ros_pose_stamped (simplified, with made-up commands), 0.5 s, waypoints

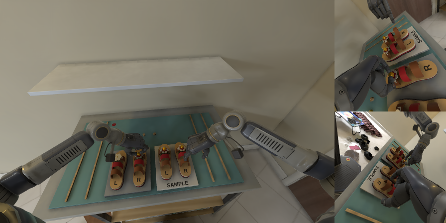R 400 -100 138, 0 0 -100, -17 99 0, 43, tips 15 7 125, 15 87 125, 7 43 74, -10 40 66, -22 39 59. L 432 161 89, 0 1 -100, -38 93 1, 3, tips 18 -35 106, 18 -61 107, 6 -44 65, -9 -41 58, -21 -40 53. Base. Camera 116 5 670, 73 4 -68, 5 -100 0
right_pose: {position: {x: 0.3995, y: -0.1002, z: 0.1385}, orientation: {x: -0.084, y: 0.996, z: -0.002, w: 0.001}}
right_gripper: {position: 0.0428}
right_thumb: {thumb_x: 0.0148, thumb_y: 0.0072, thumb_z: 0.1247}
right_index: {index_x: 0.0148, index_y: 0.0865, index_z: 0.1254}
right_middle: {middle_x: 0.0066, middle_y: 0.0435, middle_z: 0.0738}
right_ring: {ring_x: -0.0100, ring_y: 0.0403, ring_z: 0.0662}
right_little: {little_x: -0.0217, little_y: 0.0386, little_z: 0.0590}
left_pose: {position: {x: 0.4322, y: 0.1609, z: 0.0892}, orientation: {x: 0.193, y: -0.981, z: -0.004, w: 0.000}}
left_gripper: {position: 0.0025}
left_thumb: {thumb_x: 0.0178, thumb_y: -0.0348, thumb_z: 0.1057}
left_index: {index_x: 0.0183, index_y: -0.0608, index_z: 0.1074}
left_middle: {middle_x: 0.0063, middle_y: -0.0439, middle_z: 0.0650}
left_ring: {ring_x: -0.0095, ring_y: -0.0409, ring_z: 0.0582}
left_little: {little_x: -0.0213, little_y: -0.0402, little_z: 0.0532}
base: {forward: 0.0000, left: 0.0000, turn_left: 0.000}

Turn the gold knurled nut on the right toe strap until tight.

right_pose: {position: {x: 0.3997, y: -0.1005, z: 0.1385}, orientation: {x: -0.084, y: 0.996, z: -0.002, w: 0.001}}
right_gripper: {position: 0.0427}
right_thumb: {thumb_x: 0.0147, thumb_y: 0.0066, thumb_z: 0.1247}
right_middle: {middle_x: 0.0066, middle_y: 0.0435, middle_z: 0.0739}
right_ring: {ring_x: -0.0100, ring_y: 0.0402, ring_z: 0.0663}
right_little: {little_x: -0.0214, little_y: 0.0387, little_z: 0.0591}
left_pose: {position: {x: 0.4307, y: 0.1566, z: 0.0879}, orientation: {x: -0.319, y: -0.948, z: 0.001, w: 0.001}}
left_gripper: {position: 0.0000}
left_thumb: {thumb_x: 0.0182, thumb_y: -0.0378, thumb_z: 0.1042}
left_index: {index_x: 0.0188, index_y: -0.0572, index_z: 0.1059}
left_middle: {middle_x: 0.0063, middle_y: -0.0449, middle_z: 0.0635}
left_ring: {ring_x: -0.0101, ring_y: -0.0425, ring_z: 0.0559}
left_little: {little_x: -0.0214, little_y: -0.0416, little_z: 0.0511}
base: {forward: -0.0001, left: 0.0000, turn_left: 0.000}
